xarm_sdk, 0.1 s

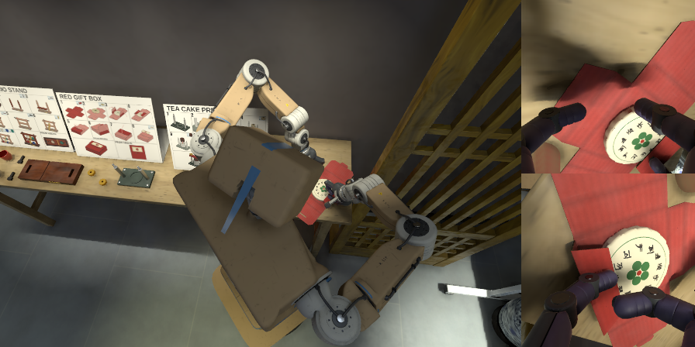R 371 48 38, 2 39 -92, 4 92 39, 0, tips 0 1 146, 0 12 108. L 382 191 41, 20 -23 -95, 79 -54 29, 42, tips 0 32 140, 0 -27 136. Base. Camera -91 -234 1148, 23 42 -88, 82 -56 -5
right.set_servo_cartesian([371.0, 47.8, 37.6, 157.0, 0.0, 177.5])
right.set_gripper_position(0)
right.move_thumb(0.0, 0.8, 146.3)
right.move_index(0.0, 11.6, 108.2)
left.set_servo_cartesian([382.1, 190.5, 41.3, 163.1, 4.1, 54.1])
left.set_gripper_position(285)
left.move_thumb(0.0, 31.7, 140.3)
left.move_index(0.0, -27.1, 136.4)
base.move(0.0, 0.0, 0.0)

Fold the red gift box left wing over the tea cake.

right.set_servo_cartesian([370.3, 48.7, 33.3, 157.0, -0.2, 177.6])
right.set_gripper_position(12)
right.move_thumb(0.0, -6.4, 149.9)
right.move_index(0.0, 12.2, 108.9)
left.set_servo_cartesian([381.3, 201.5, 31.8, 162.1, 0.3, 47.1])
left.set_gripper_position(397)
left.move_thumb(0.0, 38.3, 138.1)
left.move_index(0.0, -37.9, 139.0)
base.move(-0.1, 0.0, 0.0)
